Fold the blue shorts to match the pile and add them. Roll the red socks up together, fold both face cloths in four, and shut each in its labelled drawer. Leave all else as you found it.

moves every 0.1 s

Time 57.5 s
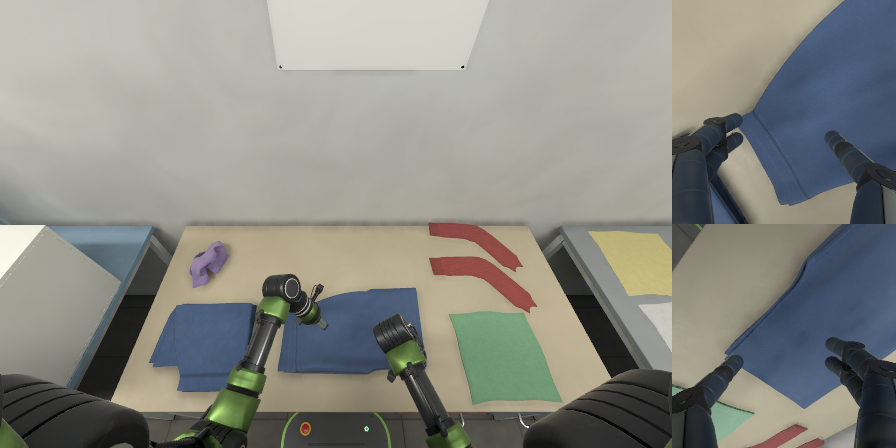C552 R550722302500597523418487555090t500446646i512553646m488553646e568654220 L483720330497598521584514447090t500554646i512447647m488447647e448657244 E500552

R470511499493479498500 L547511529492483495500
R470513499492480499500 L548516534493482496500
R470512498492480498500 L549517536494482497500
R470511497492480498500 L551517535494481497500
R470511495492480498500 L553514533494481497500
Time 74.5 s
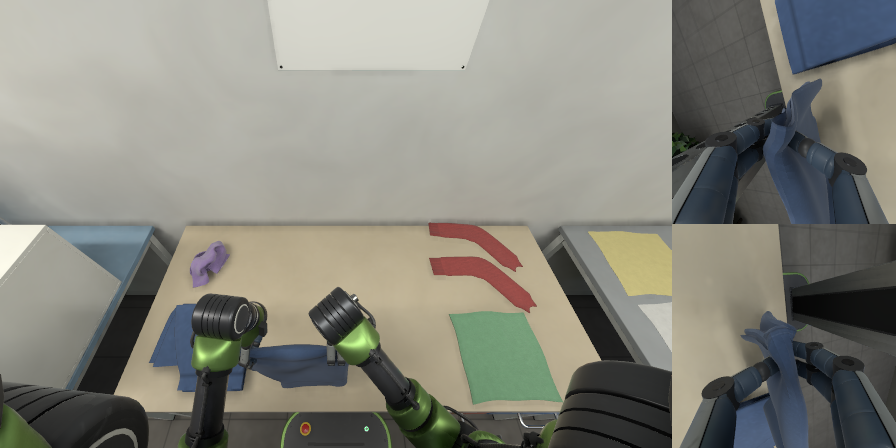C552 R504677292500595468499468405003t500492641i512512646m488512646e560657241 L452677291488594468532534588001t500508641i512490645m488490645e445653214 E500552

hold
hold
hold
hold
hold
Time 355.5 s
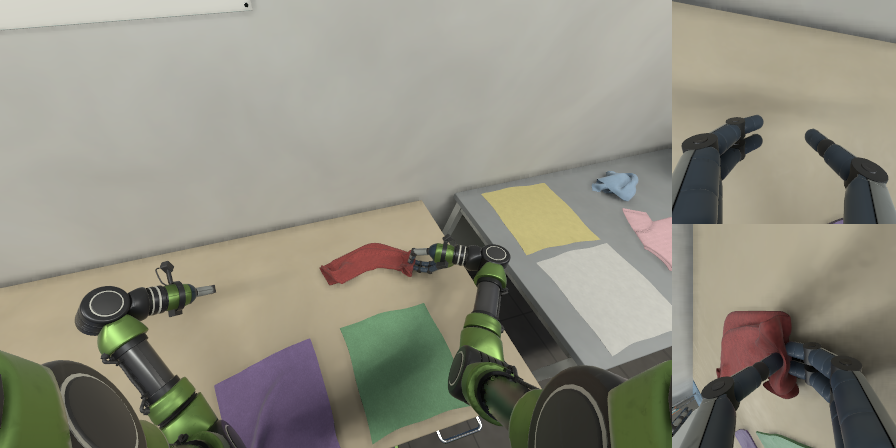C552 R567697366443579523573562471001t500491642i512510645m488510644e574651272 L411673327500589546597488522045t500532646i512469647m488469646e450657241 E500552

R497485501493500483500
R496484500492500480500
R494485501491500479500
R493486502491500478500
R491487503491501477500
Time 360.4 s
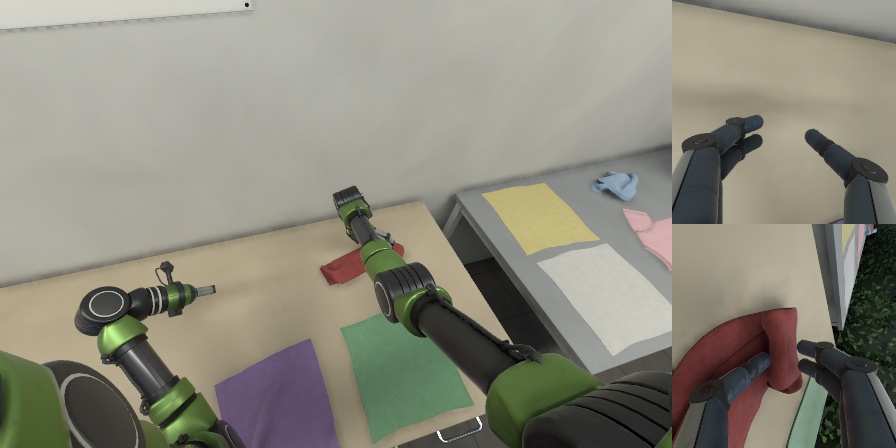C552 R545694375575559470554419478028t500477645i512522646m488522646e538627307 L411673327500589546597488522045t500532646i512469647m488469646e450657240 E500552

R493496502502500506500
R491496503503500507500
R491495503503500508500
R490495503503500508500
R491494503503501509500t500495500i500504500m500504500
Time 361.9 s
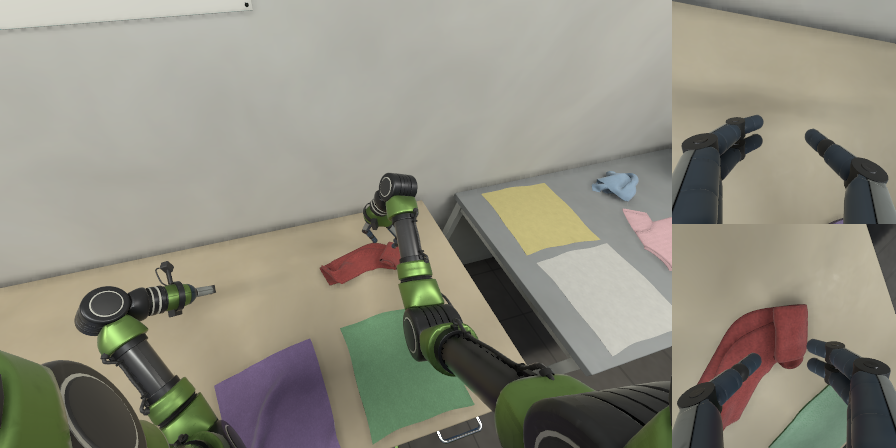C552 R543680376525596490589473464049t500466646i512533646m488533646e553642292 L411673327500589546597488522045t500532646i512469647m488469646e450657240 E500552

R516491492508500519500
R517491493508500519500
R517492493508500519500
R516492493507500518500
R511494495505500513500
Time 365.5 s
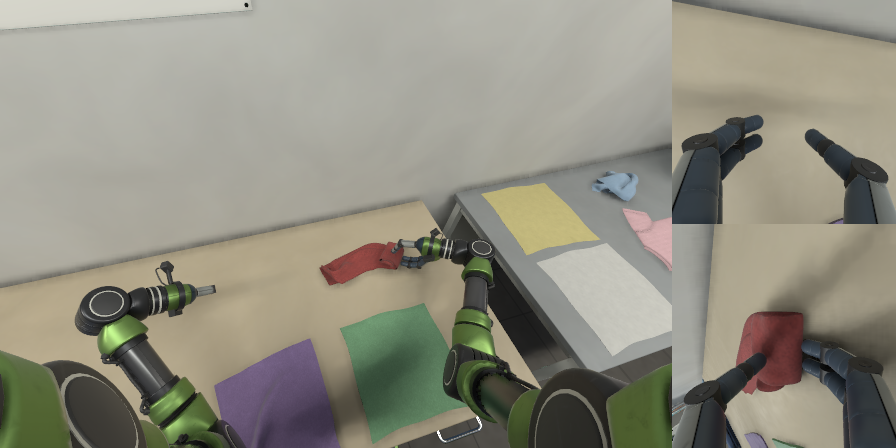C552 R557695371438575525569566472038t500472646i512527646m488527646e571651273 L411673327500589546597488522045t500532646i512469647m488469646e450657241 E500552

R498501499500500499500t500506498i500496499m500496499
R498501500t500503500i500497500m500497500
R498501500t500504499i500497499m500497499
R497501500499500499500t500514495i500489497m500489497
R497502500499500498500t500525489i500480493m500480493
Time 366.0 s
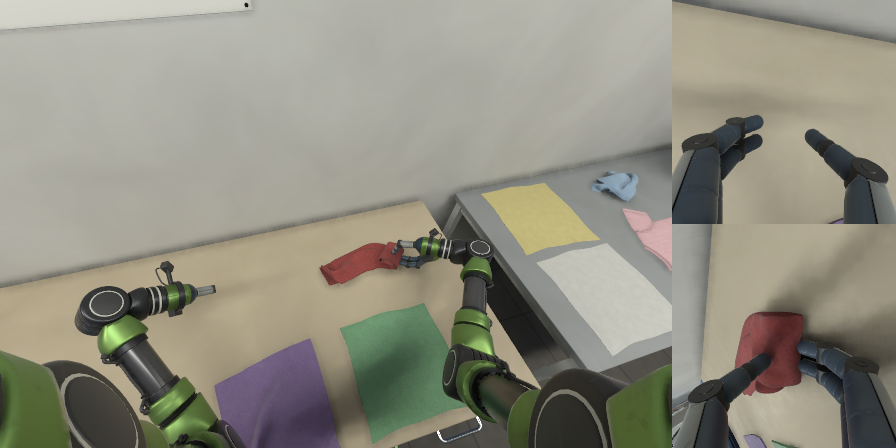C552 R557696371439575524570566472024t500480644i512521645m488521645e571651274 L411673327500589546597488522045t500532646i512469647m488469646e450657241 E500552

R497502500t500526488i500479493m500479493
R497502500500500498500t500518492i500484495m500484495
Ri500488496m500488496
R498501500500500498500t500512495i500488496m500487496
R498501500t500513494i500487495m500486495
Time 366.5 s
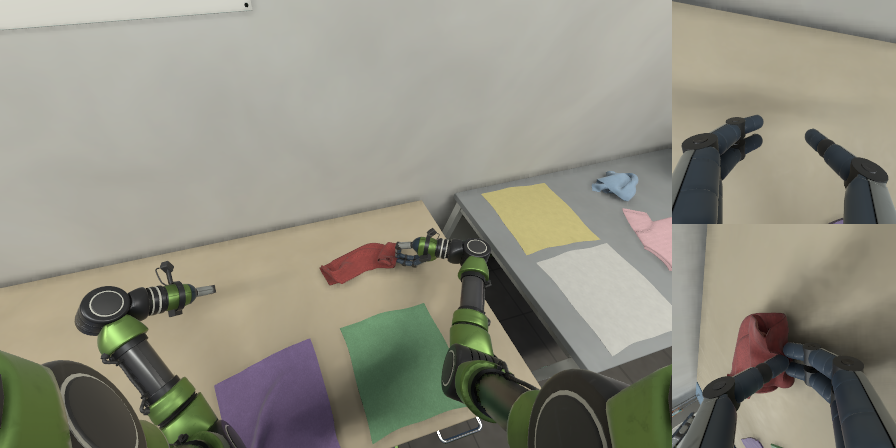C552 R556697371441577524571564471000t500496638i512508642m488508642e571651273 L411673327500589546597488522045t500532646i512469647m488469646e450657241 E500552

R497502501499500498500t500514493i500486494m500486494
R497502501t500515493m500485494
Rt500515492i500485493m500485493
R498501500500500499500t500516492m500484493
Rt500516491i500484493
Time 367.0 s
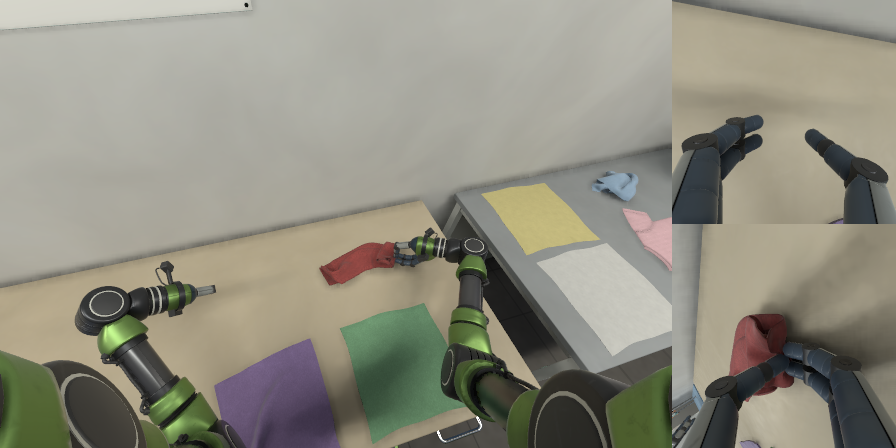C552 R555698372442578523573562471000t500497640i512508643m488508644e570651274 L411673327500589546597488522045t500532646i512469647m488469646e450657241 E500552

hold
Rm500483492
Rt500517490i500483492
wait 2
R500499499t500515492i500486493m500485493
R499498499t500504499i500495498m500494498
R498497499t500490504i500506501m500506501
R498497500t500486505i500509502m500509502
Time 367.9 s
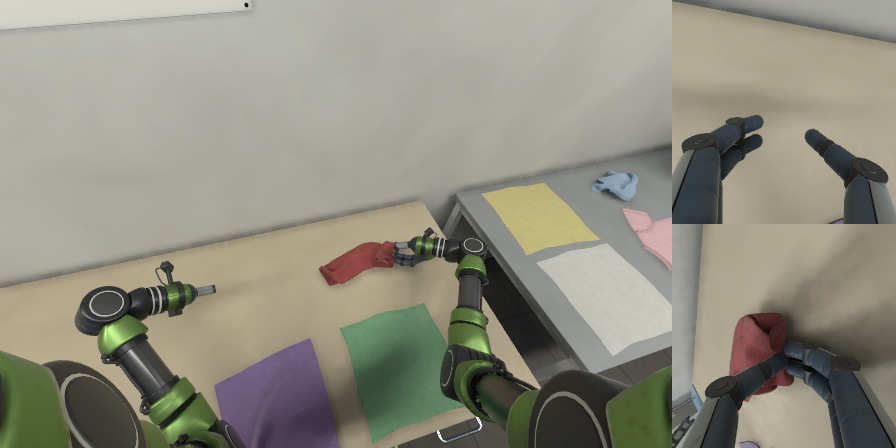C552 R554697372443579523573562471001t500492642i512510645m488510645e570651274 L411673327500589546597488522045t500532646i512469647m488469646e450657241 E500552

R498497500500500501500t500482505i500513502m500513502
R498497500t500491502i500507501m500507501
R498497500t500493501i500507501m500506501
R499497500t500497500m500504500
R499496500t500496500i500505500m500505500
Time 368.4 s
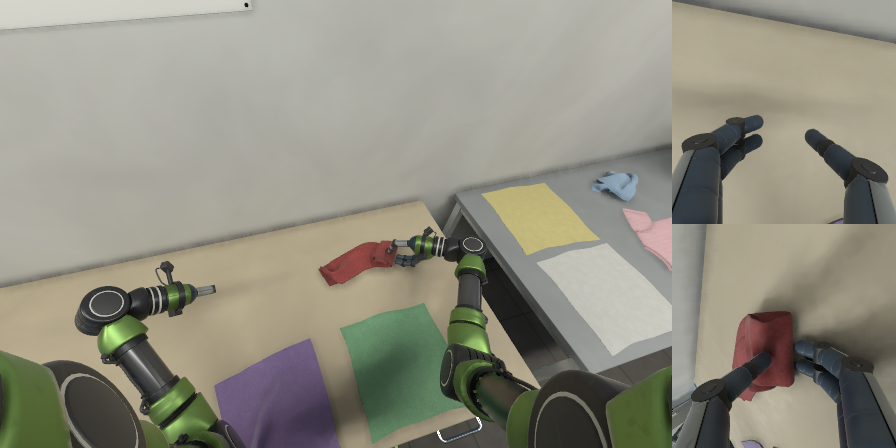C552 R554697372442578523572562471025t500478646i512520647m488520647e570651274 L411673327500589546597488522045t500532646i512469647m488469646e450657241 E500552

R499496500500499501500
R498497500t500496500i500505500m500505500
R498497500
R498497500501500501500t500495500i500504500m500504500
R498497500i500503500m500503500
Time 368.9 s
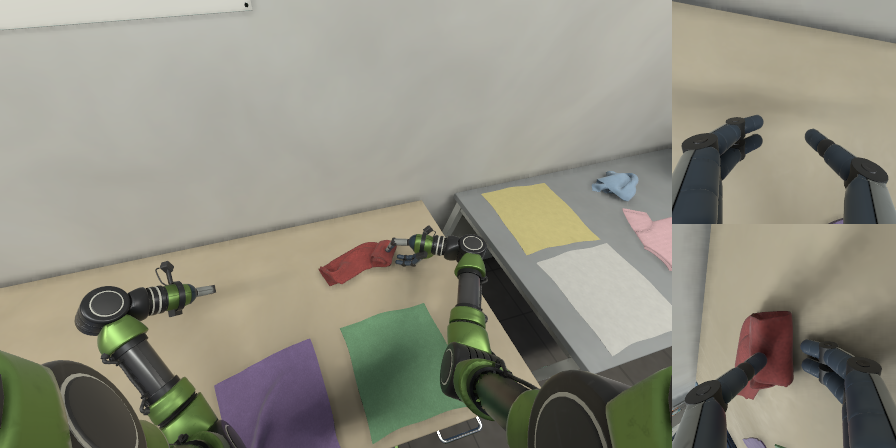C552 R553696373441577523572563471038t500472646i512527647m488527647e570651274 L411673327500589546597488522045t500532646i512469647m488469646e450657241 E500552

R498497499t500496500i500504500m500504500
R498497499t500497500
R499497500t500496500i500505500m500505500
R499497500500500501500
Rm500502500
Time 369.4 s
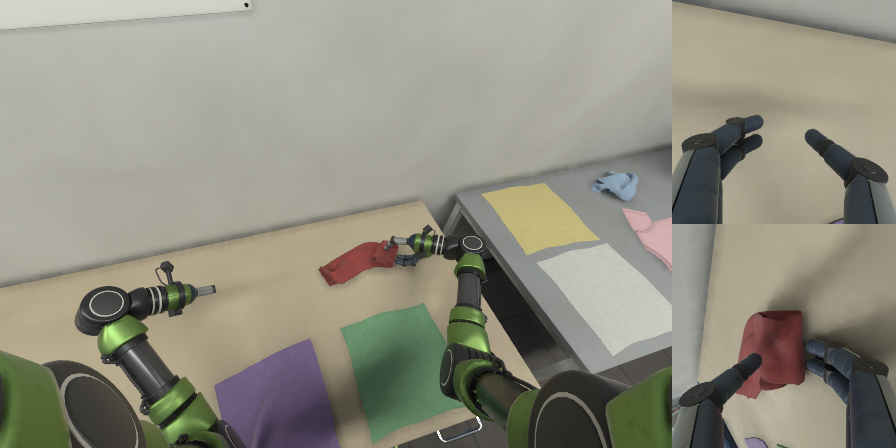C552 R552695373441577523572564472048t500467646i512532647m488532647e570651274 L411673327500589546597488522045t500532646i512469647m488469646e450657241 E500552

Ri500501500m500501500
hold
R500499499
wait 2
R499500499499500496500t500501500i500499500m500499500
R498501500497500491500
R498501500496500488500t500505499i500496500m500496500
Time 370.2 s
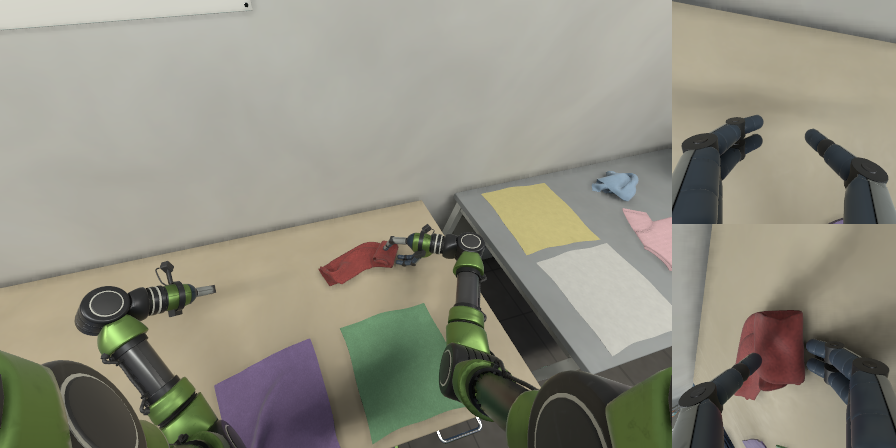C552 R552695373444580522575560470048t500467646i512532647m488532647e569651274 L411673327500589546597488522045t500532646i512469647m488469646e450657241 E500552

R498502501495500487500t500503500i500497500
R497502500495501487500t500507498i500495499m500495499
R498502501495501487500t500501500i500498500m500498500
R497502500495500486500t500503500i500497500m500497500
R498502500495500486500t500499501i500501500m500501500
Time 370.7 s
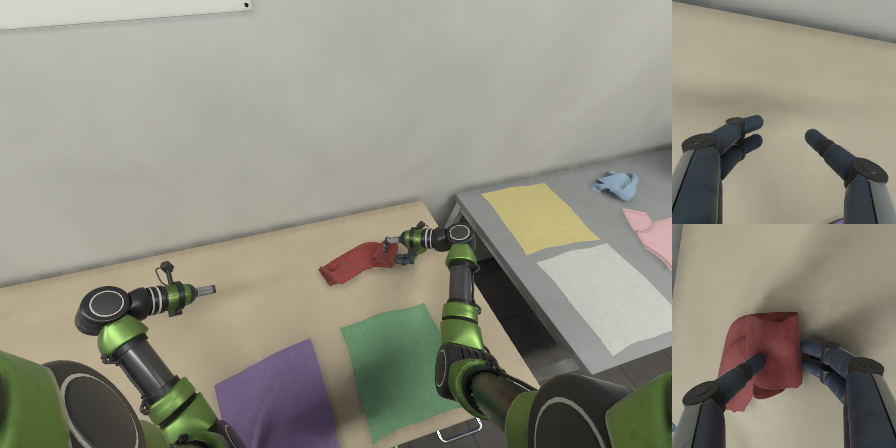C552 R551696373460590516584543466038t500472645i512528646m488527646e567651275 L411673327500589546597488522045t500532646i512469647m488469646e450657241 E500552

R497502500495500487500t500503500i500498500m500498500
R498502501496500488500t500502500i500497500m500497500
R498502500498500493500t500506498i500495499m500495499
R498501500500500499500t500503500i500498500m500497500
R499500500502500504500t500505499i500496499m500496499
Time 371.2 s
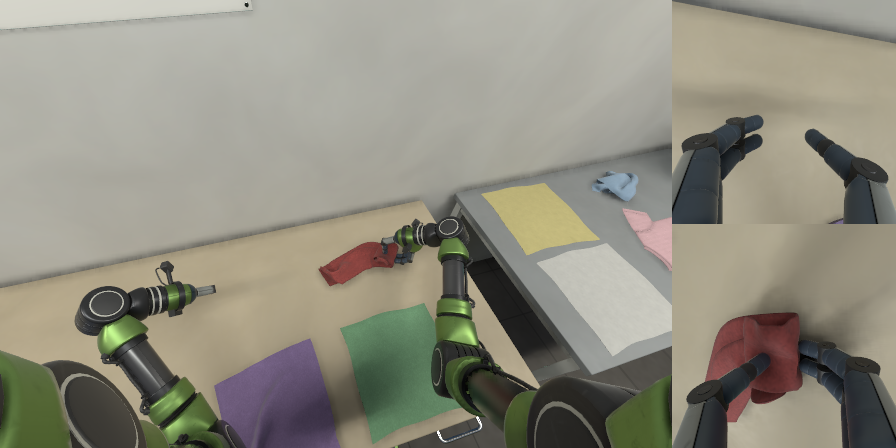C552 R551697374470595512588532465030t500477645i512524646m488524646e566651276 L411673327500589546597488522045t500532646i512469647m488469646e450657241 E500552

R499500500502500506500t500515495i500488497m500488497
R499500500503500507500t500526489i500479493m500479493
R499500500503500507500t500525488i500479493m500479493
R499501499503500507500t500517492i500484494m500484494
R499500499503500507500i500486495m500486495
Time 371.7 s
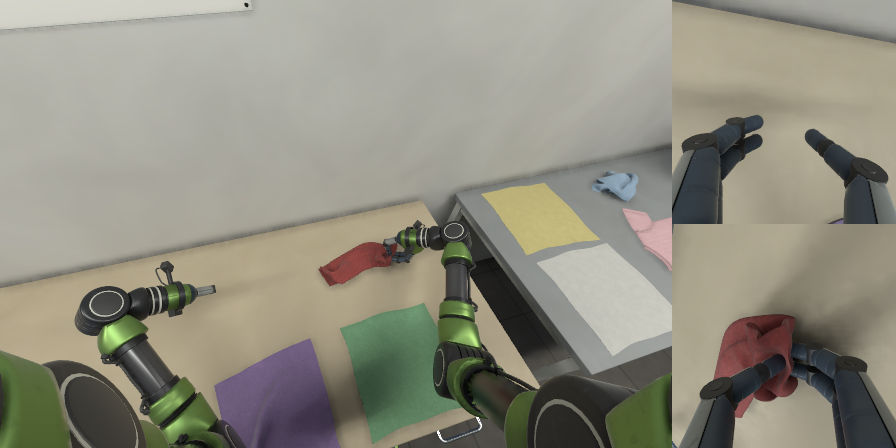C552 R550698374461591516584542466000t500493639i512510643m488510643e566651275 L411673327500589546597488522045t500532646i512469647m488469646e450657241 E500552

R499500499503500507500t500515493i500486495m500486495
R499500500503500507500t500516492i500485494m500485494
R499500500503500507500
R498500500503500507500t500517491i500484493m500484493
R498500500503500507500
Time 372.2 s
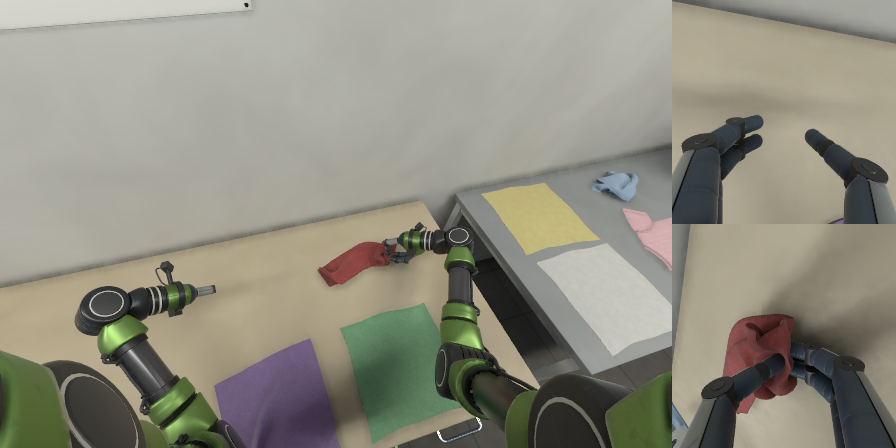C552 R550698374454587519580550468000t500493640i512510643m488509644e567651275 L411673327500589546597488522045t500532646i512469647m488469646e450657241 E500552

R499501500503500507500t500518491
R499500499i500484493
Rt500518490
Rt500518490i500483493m500483493
hold
Rt500519489i500483492m500483492
Ri500483492m500483492
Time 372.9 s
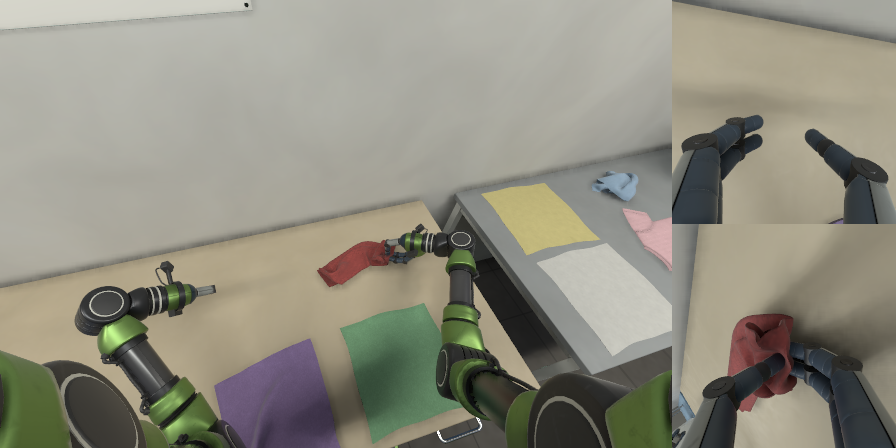C552 R549698374448583521577556469000t500493641i512509644m488509644e568651275 L411673327500589546597488522045t500532646i512469647m488469646e450657241 E500552

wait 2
R501498495499503499500
R502496491499505498500
R503495487498507497500
R503494485498508497500
R503494485498509497500
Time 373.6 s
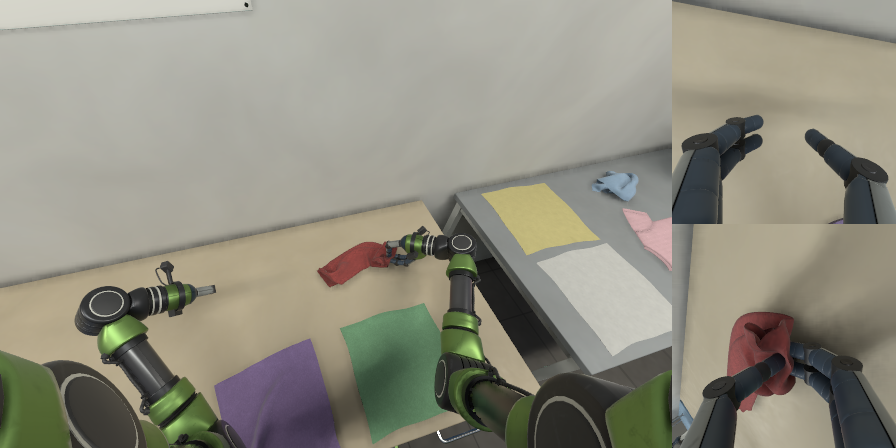C552 R550697371452585523577553464000t500493641i512509644m488509644e566653269 L411673327500589546597488522045t500532646i512469647m488469646e450657241 E500552

R503494484498509497500
R502495484498508496500
R501495483497508496500
R501495483497508495500
R500495483497508495500
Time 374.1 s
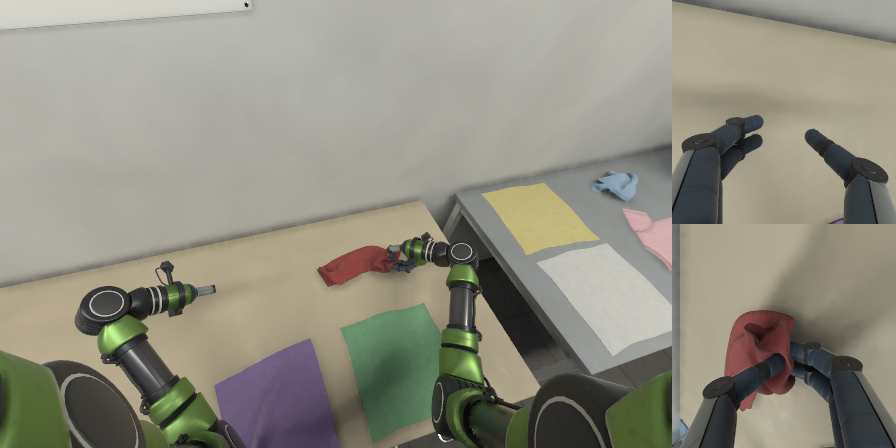C552 R551695365460588525574547453000t500493641i512509644m488509644e563655260 L411673327500589546597488522045t500532646i512469647m488469646e450657241 E500552

R500495483497508495500
R500495483496507495500
R500495483496507495500
R500494484496507494500
R498492488494504491500
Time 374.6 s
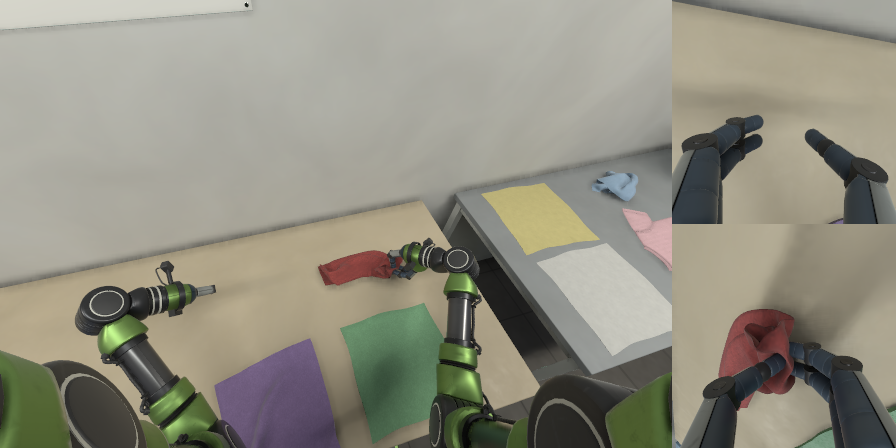C552 R551693359469592524572539443000t500494641i512509644m488509644e561657252 L411673327500589546597488522045t500532646i512469647m488469646e450657241 E500552

R496489493492499488500
R493487497489496485500
R493486498488494484500
R493485499487494483500m500482491
R492485499488494483500i500482491
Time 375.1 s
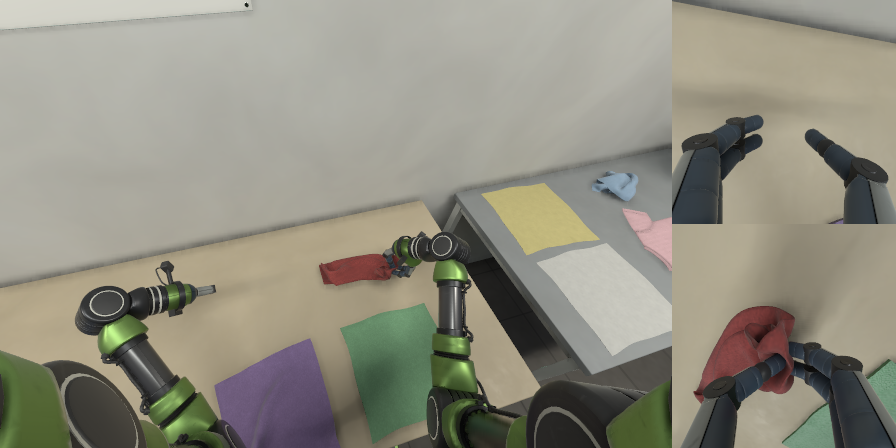C552 R549689357487599510580517442000t500494641i512510645m488509645e560656257 L411673327500589546597488522045t500532646i512469647m488469646e450657241 E500552

R490486501489492483500
R487488503490489483500
R485490505491487483500
R484491506491486483500
R484491506491486483500
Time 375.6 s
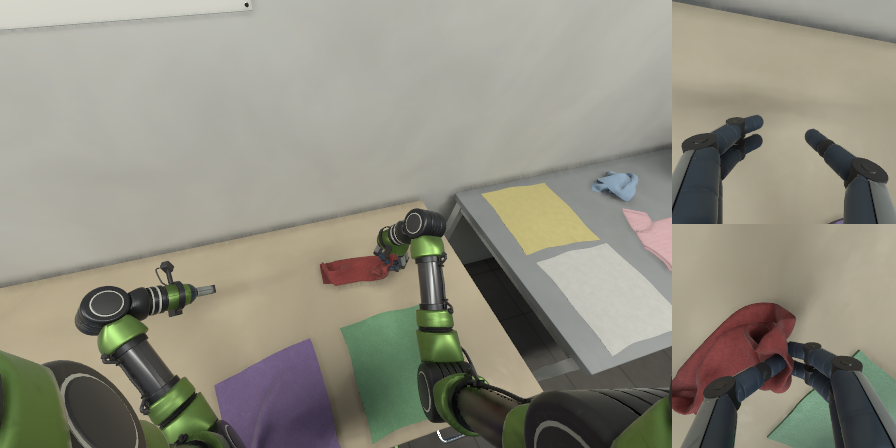C552 R545685358508600497588492452000t500494641i512510644m488509645e558653270 L411673327500589546597488522045t500532646i512469647m488469646e450657241 E500552

R485491506492486484500
R489493504494490489500
hold
R498497500
hold
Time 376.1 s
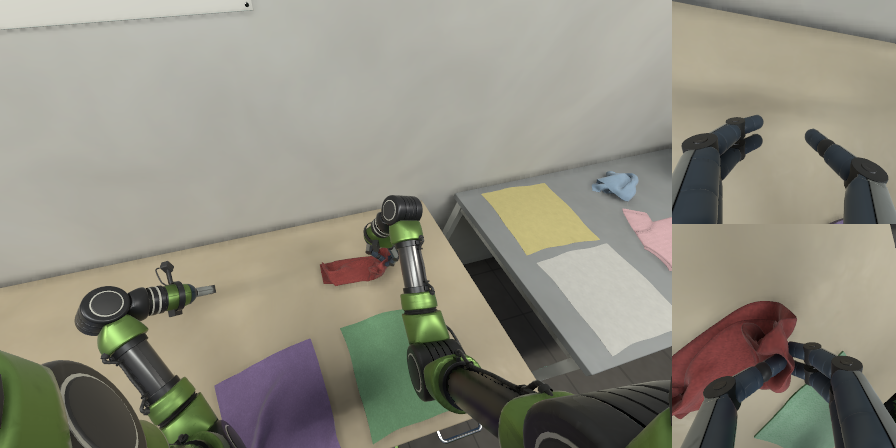C552 R541682359525596491590473467000t500494640i512510644m488509645e554650277 L411673327500589546597488522045t500532646i512469647m488469646e450657240 E500552

hold
hold
R495500501499495495500
R489500502498490490500
R485500503497486485500
R483499504497484484500t500518490
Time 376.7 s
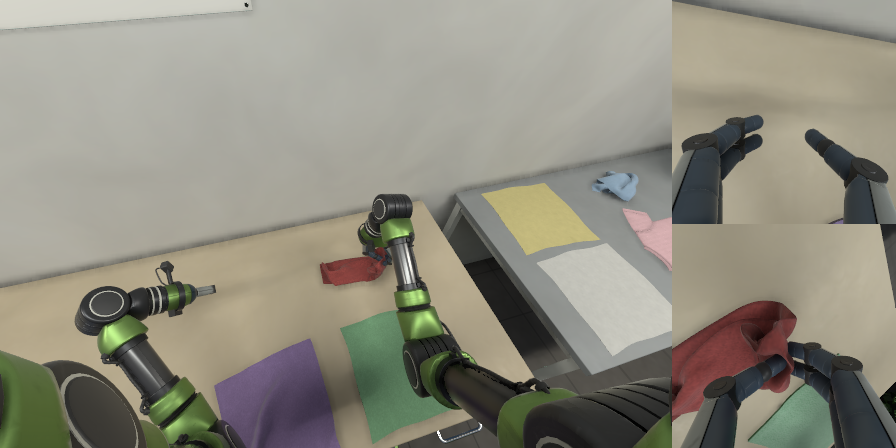C552 R539682360534594491590465475000t500495640i512510644m488509645e551649280 L411673327500589546597488522045t500532646i512469647m488469646e450657241 E500552

R483499504497484483500
R483500504497484483500
R483502503498486483500
R482505501499487484500
R482507500500488484500
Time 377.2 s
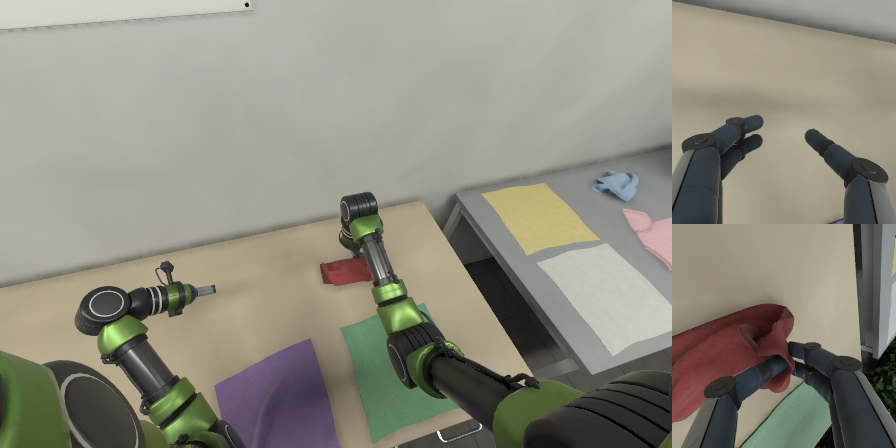C552 R533683362556583497582444495000t500495640i512510645m488509645e544646283 L411673327500589546597488522045t500532646i512469647m488469646e450657240 E500552

R481508499500488484500
R482508500501488483500
R482508500501489484500
R484509499501490485500
R486510498501492487500
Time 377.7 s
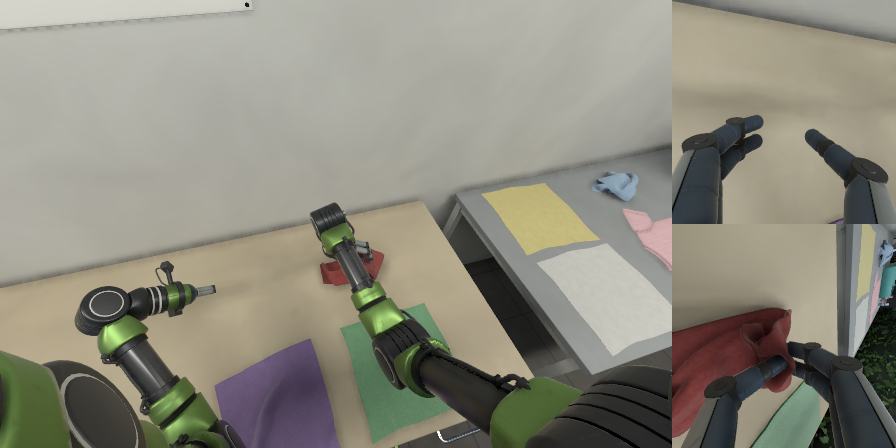C552 R526686363572569507569428506000t500495640i512510645m488509645e537645283 L411673327500589546597488522045t500532646i512469647m488469646e450657241 E500552

R488511498502494488500
R488512498502494489500
R488512497502495489500
R489512497502495490500
R492508497502496492500
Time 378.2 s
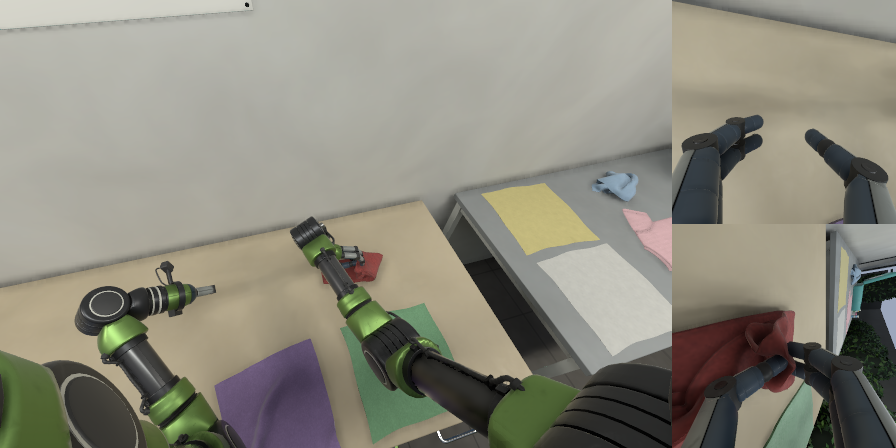C552 R521690362582556514555417510000t500495640i512510645m488510645e532643283 L411673327500589546597488522045t500532646i512469647m488469646e450657241 E500552

hold
R499501499
hold
hold
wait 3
R502500499
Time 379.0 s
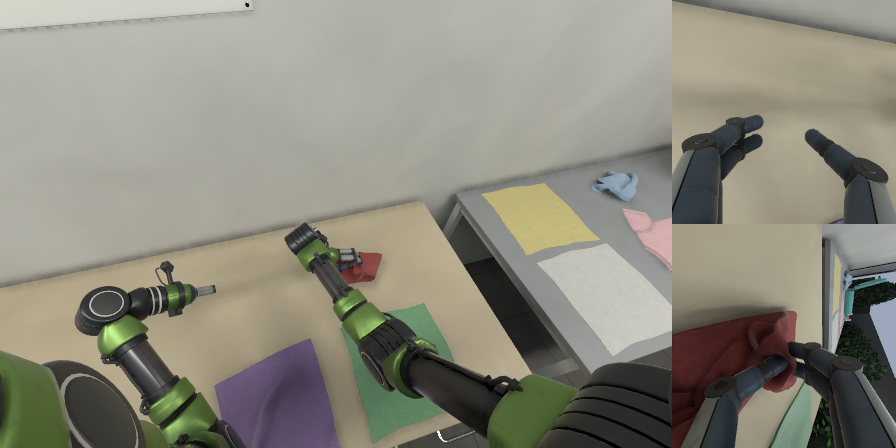C552 R520692362584551517550414510000t500496640i512510645m488510645e531643283 L411673327500589546597488522045t500532646i512469647m488469646e450657241 E500552

hold
hold
hold
R503495499
R505491499500501499500
R506488500
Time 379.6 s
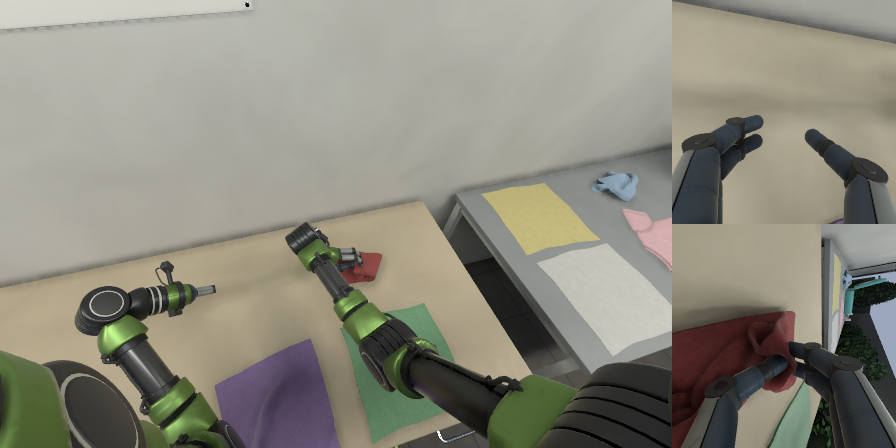C552 R520692362584551517550414510000t500496640i512510645m488510645e531643283 L411673327500589546597488522045t500532646i512469647m488469646e450657241 E500552

R507488500
R510490500500502500500
R513493500499503502500
R515495501499503503500
R516495501499504504500
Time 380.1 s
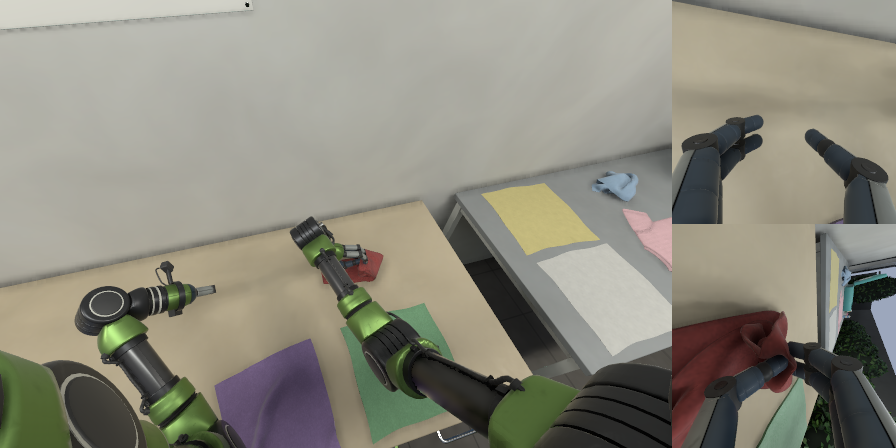C552 R524688362584552515551415509000t500496640i512510645m488510645e533644283 L411673327500589546597488522045t500532646i512469647m488469646e450657241 E500552

R517496501499504504500
R517496501500504504500
R517498501500504503500
R517500501500504502500
R517503501500503502500
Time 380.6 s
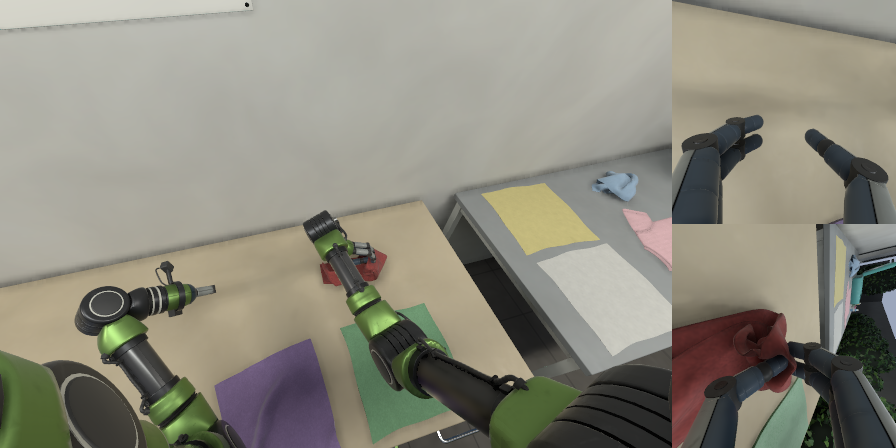C552 R530687363582556510556417507000t500495640i512510645m488510645e536645283 L411673327500589546597488522045t500532646i512469647m488469646e450657241 E500552

R517504500500503501500
R512505500
R508506500500500499500
R504507500
R502508499500498498500
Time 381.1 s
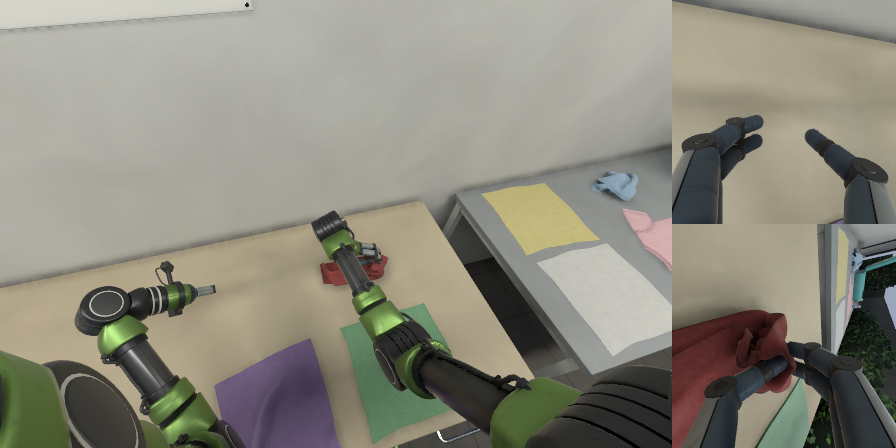C552 R535689363582556508556417506000t500495640i512510645m488510645e538645283 L411673327500589546597488522045t500532646i512469647m488469646e450657241 E500552

R501508499500498498500
R500508499500497498500
R497506499501497498500
R494505499501497498500
R491503499501497498500
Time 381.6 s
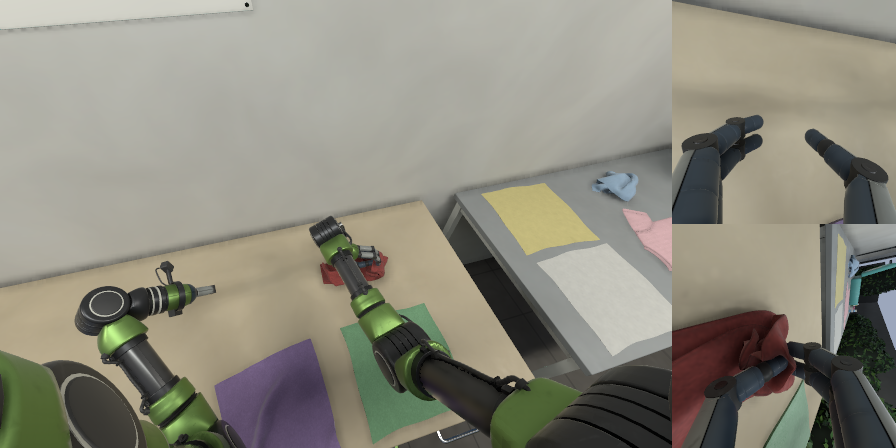C552 R534692363584554511553416507000t500496640i512510645m488510645e538646282 L411673327500589546597488522045t500532646i512469647m488469646e450657241 E500552

R489502499500497498500
R489502499500497498500
R489503498500497498500
R490502498
R489501498501498499500
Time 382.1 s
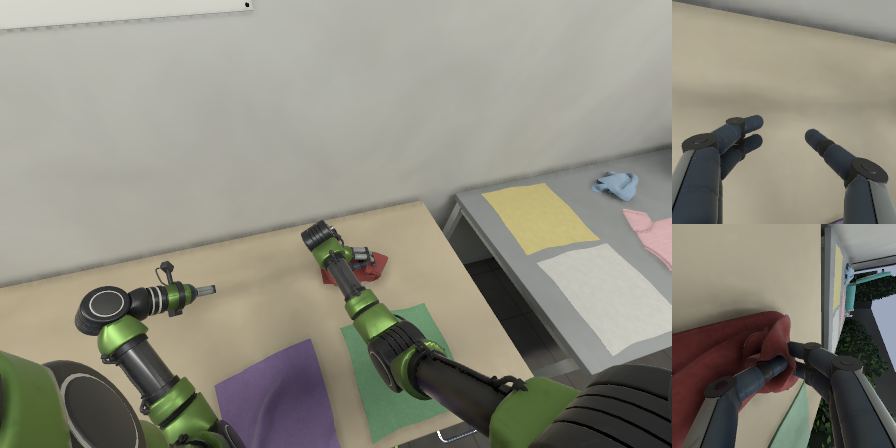C552 R530693363585551514551414509000t500496640i512510645m488510645e535645282 L411673327500589546597488522045t500532646i512469647m488469646e450657241 E500552

R489501498
R489501498500498499500
R489501498
R490501498
R493501498
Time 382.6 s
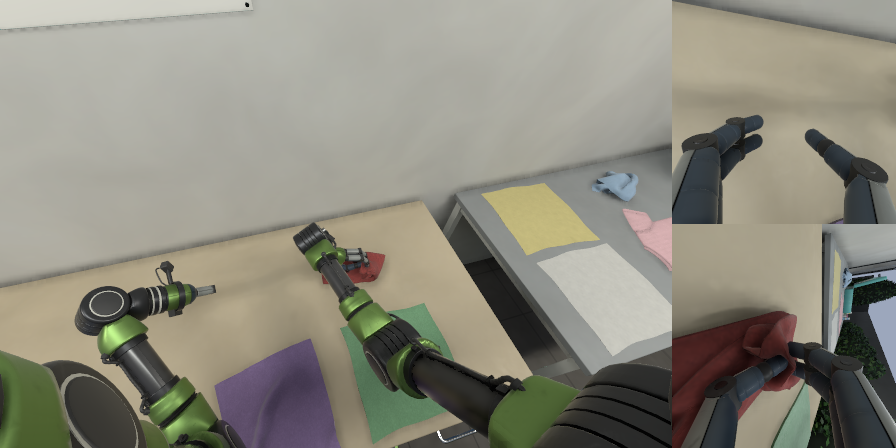C552 R525694363585550516549414510000t500496640i512510645m488510645e533644283 L411673327500589546597488522045t500532646i512469647m488469646e450657241 E500552

hold
hold
hold
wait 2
R499499499501500501500t500516492i500483492m500483492
R497499499t500505498i500492496m500492496
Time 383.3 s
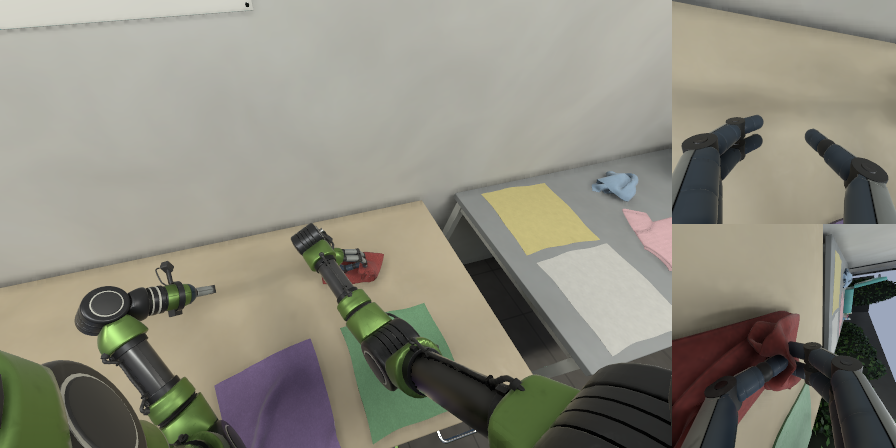C552 R524694363585551516550414510000t500495640i512510645m488510645e532644283 L411673327500589546597488522045t500532646i512469647m488469646e450657241 E500552

R496499499501499502500t500491504i500504501m500504501
R496499499500499502500t500485505i500509502m500509502
R497499498t500484505i500509502m500510502
R497500498500500502500t500488503m500507501
R495499498499500503500t500496501m500502500
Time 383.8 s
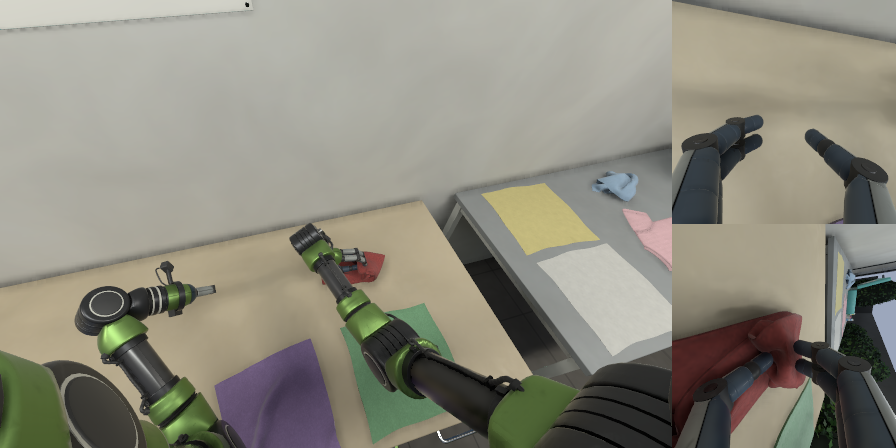C552 R522694363583553517552415510024t500478646i512519647m488519647e532644283 L411673327500589546597488522045t500532646i512469647m488469646e450657241 E500552

R493499498499500505500t500500499i500501500
R491498497499500506500
R490499497499500506500t500501500
R490499497499500506500i500499500
R490498497499500506500
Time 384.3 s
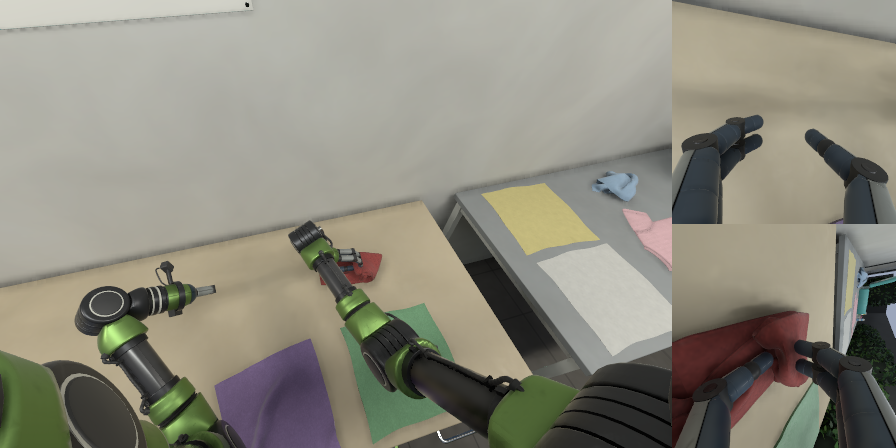C552 R518694362579559516558419511022t500480646i512519647m488519647e532644283 L411673327500589546597488522045t500532646i512469647m488469646e450657241 E500552

R490498497499500506500
R490498497499500506500t500496500i500504500m500504500
R492499498499500505500t500495500i500505500m500505500
R495499498499500504500
R497499498499500503500
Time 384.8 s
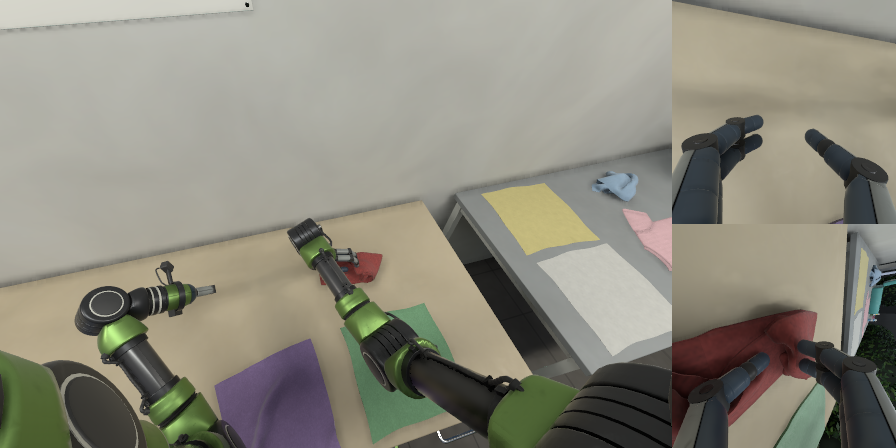C552 R514694361575564515563424513031t500475646i512523647m488524647e532644283 L411673327500589546597488522045t500532646i512469647m488469646e450657241 E500552

R498498498500500503500
R498499499
R497498499500500502500
R495497498499500503500
R492495497499500505500
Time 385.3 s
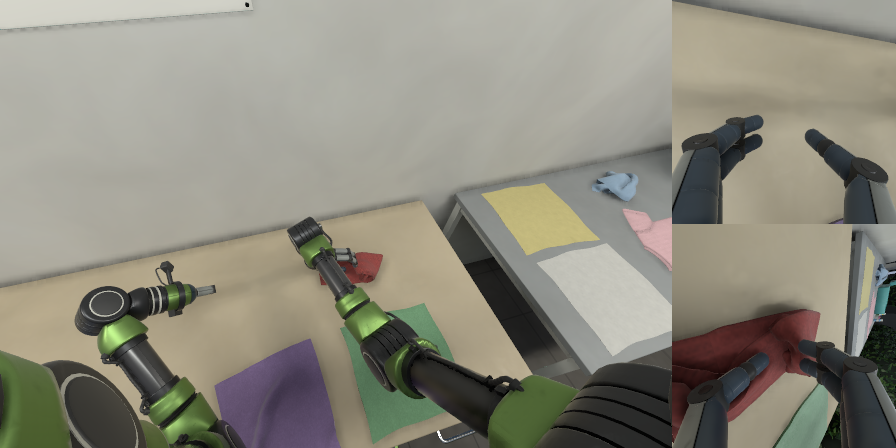C552 R513693361573567515566426513032t500475646i512524647m488524647e532644283 L411673327500589546597488522045t500532646i512469647m488469646e450657241 E500552

R491494497499500506500
R490493497499500506500
R490493497499500506500
R490491497498500507500t500497500i500504500m500503500
R493485498497500512500t500495500i500505500m500505500
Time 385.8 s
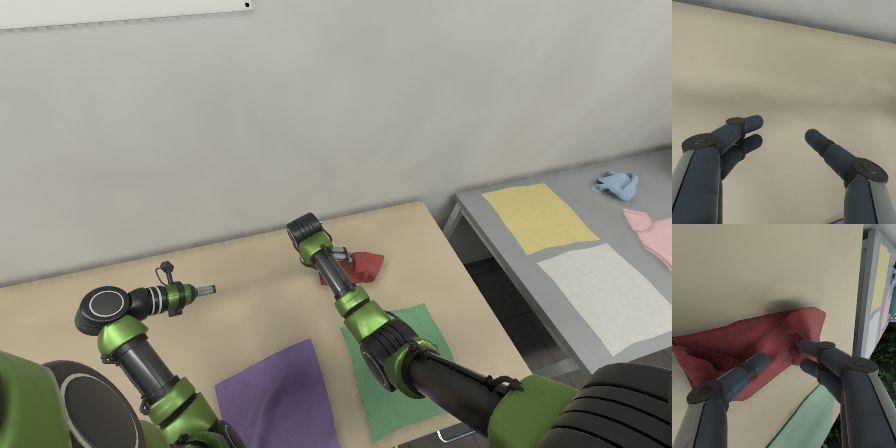C552 R508691360566574514572432514035t500473646i512526647m488526647e532644283 L411673327500589546597488522045t500532646i512469647m488469646e450657241 E500552

R497479499496500518500
R501474499496500522500
R505472499496500524500t500497500i500503500m500503500
R511475501496500523500t500493500i500508500m500507500
R517479502496501523500
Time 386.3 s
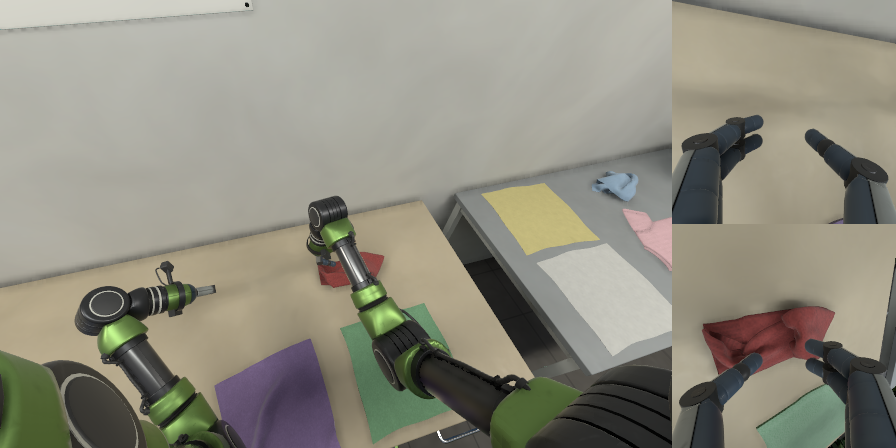C552 R508682360541591509589458518049t500466646i512533647m488532647e537645283 L411673327500589546597488522045t500532646i512469647m488469646e450657241 E500552

R522484503495501522500
R524486503495501522500
R525487504496501521500
R526488504496501521500
R526488504496501521500
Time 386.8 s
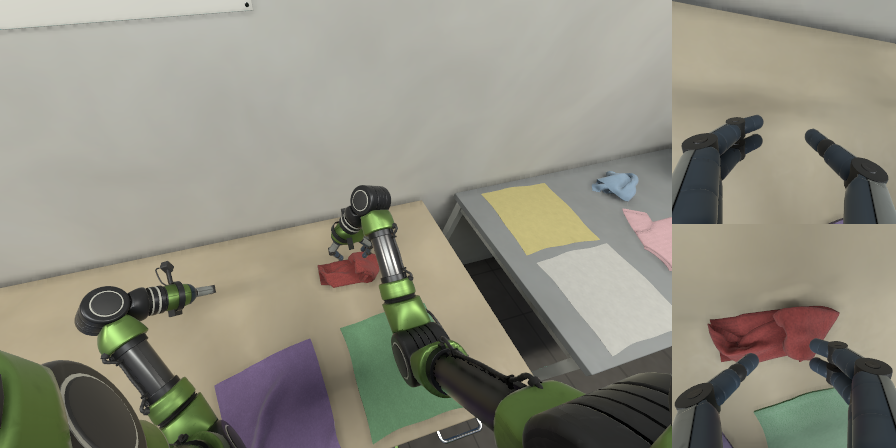C552 R517677361513599503597487518055t500463646i512536647m488535647e547647284 L411673327500589546597488522045t500532646i512469647m488469646e450657241 E500552

R525488503496501521500
R518491502497500515500
hold
hold
hold
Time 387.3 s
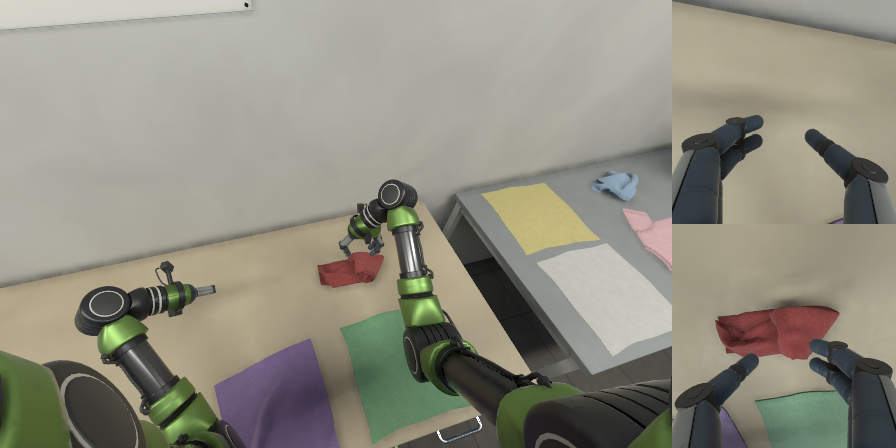C552 R522674362497600500598503518055t500463646i512536647m488535647e552647284 L411673327500589546597488522045t500532646i512469647m488469646e450657240 E500552

hold
hold
R511505501499501507500t500497500i500503500m500504500
R522510503498502513500
R532515504497503518500
